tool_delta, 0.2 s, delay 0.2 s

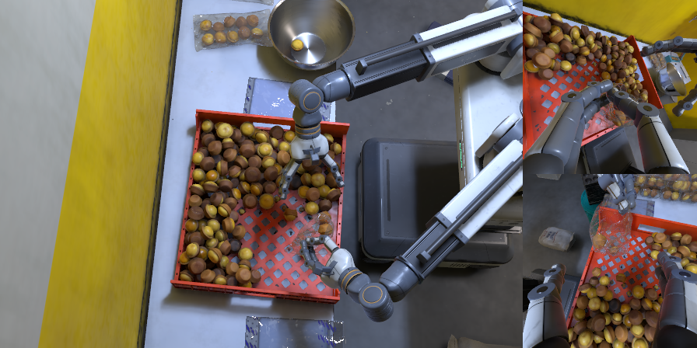R 136 1425 470, 10 76 -65, -98 -3 -19, 126, tips 0 -74 146, 12 74 146, -12 74 146. L 129 1445 330, -52 55 65, 39 -52 76, 0, tips 0 3 146, 12 -4 148, -12 -4 148. Camera 1664, 1 94 33, 100 -1 0

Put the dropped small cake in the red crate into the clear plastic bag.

R474498526497526504500t500500500i500500500m500500500 L500500500t500490495i500510495m500510495
